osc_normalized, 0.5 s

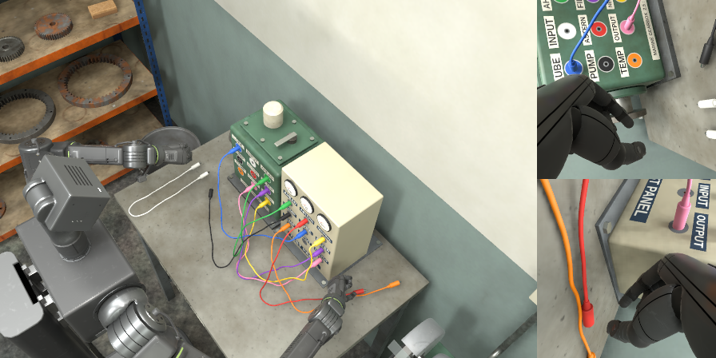R 629 -323 45, 76 -24 -60, 30 95 1, 9, tips 13 24 105, 13 54 105, 6 37 62, -8 34 56, -18 33 50. L 470 317 156, 53 51 -67, -69 72 0, 9, tips 12 -24 104, 13 -55 105, 5 -36 62, -8 -34 56, -18 -33 50. Base. Camera 73 -689 1464, 34 47 -81, 80 -60 -1

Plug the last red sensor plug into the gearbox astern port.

[-0.015, 0.015, -0.022, 0.000, 0.000, 0.000, 0.77, 0.000, 0.000, 0.000, 0.000, 0.000, 0.000, 0.000, 0.000, 0.000, 0.000, 0.000, 0.000, 0.000, 0.000, 0.000, 0.000, 0.000, 0.000, 0.000, 0.000, 0.000, 0.77, 0.000, 0.000, 0.000, 0.000, 0.000, 0.000, 0.000, 0.000, 0.000, 0.000, 0.000, 0.000, 0.000, 0.000, 0.000, 0.000, 0.000, 0.000]
